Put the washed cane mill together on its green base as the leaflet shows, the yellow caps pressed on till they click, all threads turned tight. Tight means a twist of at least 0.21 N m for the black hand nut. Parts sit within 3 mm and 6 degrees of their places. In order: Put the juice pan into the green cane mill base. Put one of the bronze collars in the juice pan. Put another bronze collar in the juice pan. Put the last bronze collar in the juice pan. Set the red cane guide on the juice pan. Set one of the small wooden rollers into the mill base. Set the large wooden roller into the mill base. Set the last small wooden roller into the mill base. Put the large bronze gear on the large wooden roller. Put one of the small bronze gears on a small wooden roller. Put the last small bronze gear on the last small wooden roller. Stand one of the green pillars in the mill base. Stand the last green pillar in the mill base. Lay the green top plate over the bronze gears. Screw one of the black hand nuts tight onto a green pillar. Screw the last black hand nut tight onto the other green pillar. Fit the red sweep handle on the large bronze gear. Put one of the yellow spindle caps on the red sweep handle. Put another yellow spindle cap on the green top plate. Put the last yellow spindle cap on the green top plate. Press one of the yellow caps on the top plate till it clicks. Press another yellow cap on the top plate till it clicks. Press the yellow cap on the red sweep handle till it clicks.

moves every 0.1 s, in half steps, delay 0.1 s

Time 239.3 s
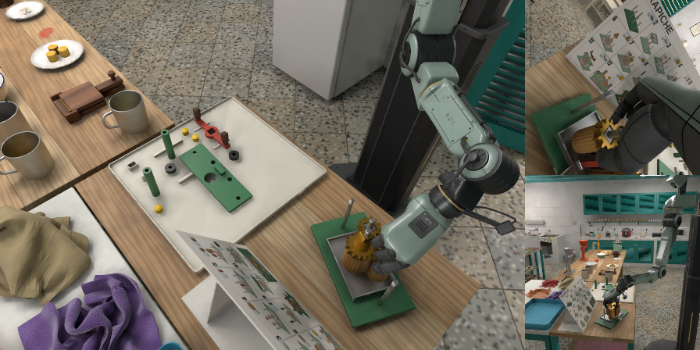C552 R565675335483597519425500434030t519523648i520588650m508554576r487551567e593621433

R500440500i500503500m500499503r500499503
R500450500t500499500m500499508r500499506
R500472500i500501500m500498509r500499507
Rm500499508r500499507
R500500500m500500506r500499506
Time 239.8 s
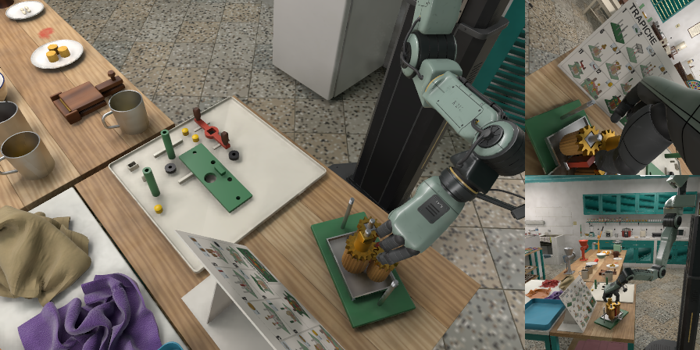C552 R565662335483597519425500434034t519519648i520592650m508552583r487550573e593620432

Rr500499505
Rr500499503
Rt500497501i501505501m499500505
Rt500487502i504514502m499502524
Rt500476501i507526501m498527549
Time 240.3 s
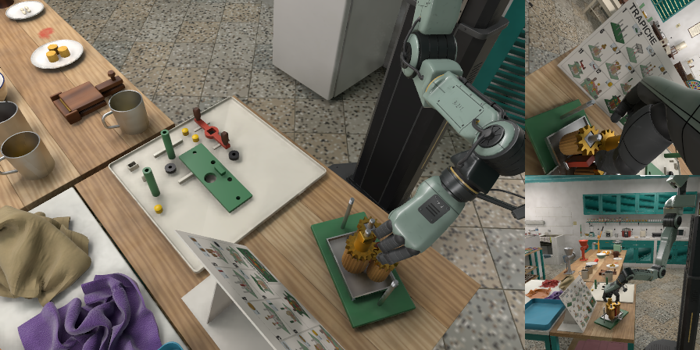C552 R565662335483597519425500434035t519519649i520593650m508552590r487548580e593620432

Rt501474499i508523500m500564554
Rt501480497i508518497m501563535
Rm502543513
Rt500496499m501521501
hold
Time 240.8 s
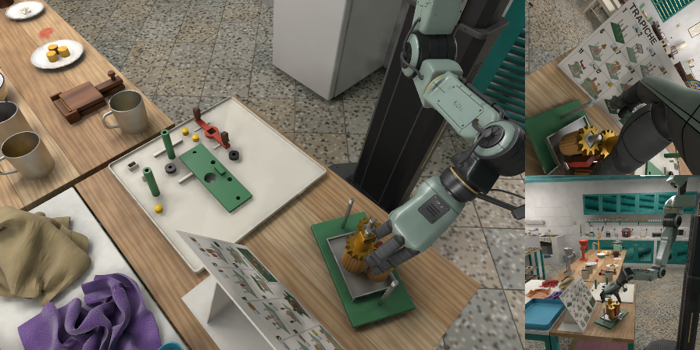C552 R565662335483597519425500434111t520488648i530620651m508615650r487548580e593620432

hold
R476500518t500502500i500502499m500499499
R447502537499500498500t500505501i500499499m500494499
R422502556495500496500t500508501i500496499m500491500
R404502569495500496500t500510501i500495498m500490500
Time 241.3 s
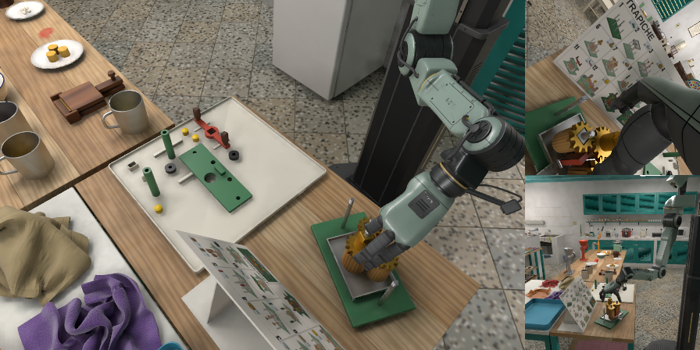C552 R559662339484597519425500434112t520489648i530617652m508623650r487548580e591622436

R397502576496500498500t500511500m500489500
R396502575496500498500t499511500i500495499m500489500
R398504574495500496500t499510500i500493500m500489500
R396504575496500498500t500511500i500490500m500489500
R396504575496500498500t500511500i500489500m500489500
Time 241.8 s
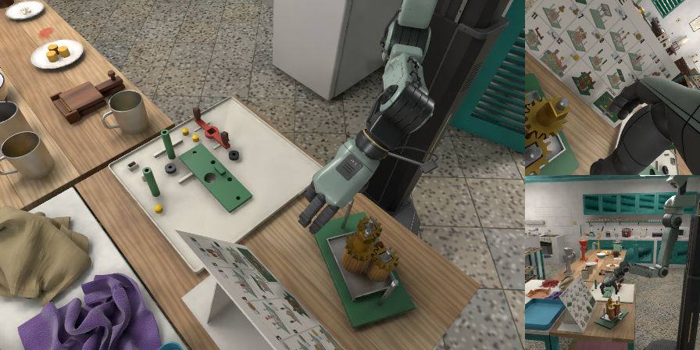C552 R532663358488598514425501434083t519505649i530609650m508606650r487548580e587626452

R396502575496500498500t500510500i500489500m500489500
R396502575496500498500t500510500i500489500m501489500
R396504575496500498500t500510500i500489500m501489500
R396504575496500498500t500509500i500489500m500489500
R396502575496500498500t500509500i500489500m500495500
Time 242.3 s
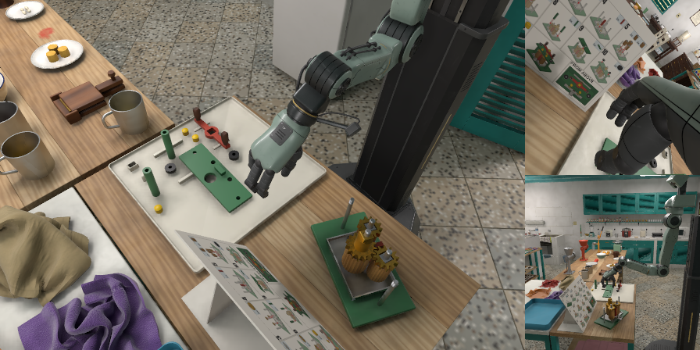C552 R503664379492599510425501433051t519521649i530592650m508589650r487548580e583626459

R396502575496502498500t500503500i500495500m500496500
R396504575496502498500t500503500i500496500
R395502573496500498500t500499500i500499500m500499500
R396502575496500498500t500504499i500497499m500498499r500500499
R396502575496500498500t500501500i501500500m500499500r500500501
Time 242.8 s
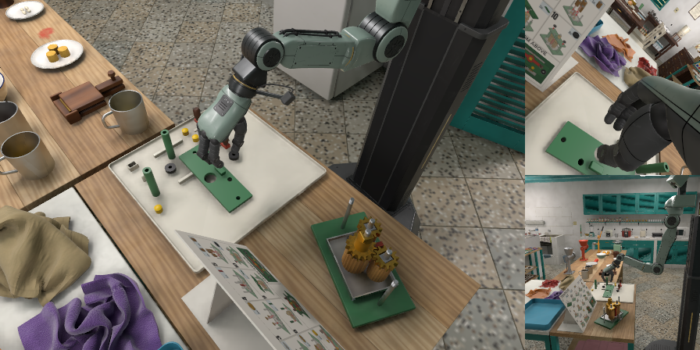C552 R474665399496600506425500433035t519528649i530582650m508582650r487548580e571624458

R396504575496500498500t500502500i500499500r500500501
R396502575496500498500t501506499i500497500m500497499r500500499
R398502574496502498500t500501500i500501500m500501500r500500499
R403504570i500501500m500501500
R414508563497500499500t500498501r500500501
